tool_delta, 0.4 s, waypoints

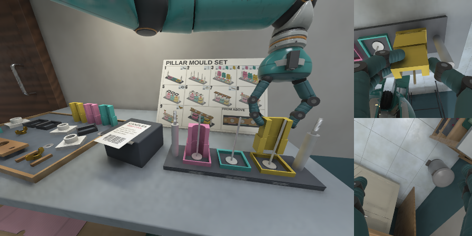R 400 -96 -138, 0 100 0, -42 0 91, 126, tips 0 -75 146, 12 74 147, -12 74 147. L 225 104 247, -5 96 -27, 94 -5 -34, 37, tips 0 28 145, 12 -19 144, -12 -33 147. Base. Head 40 22. Camera 220, 0 37 93, 100 0 0

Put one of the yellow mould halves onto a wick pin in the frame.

R499500501499500500500 L495502510500500500485t500489497i500500500m500516497 B500501500
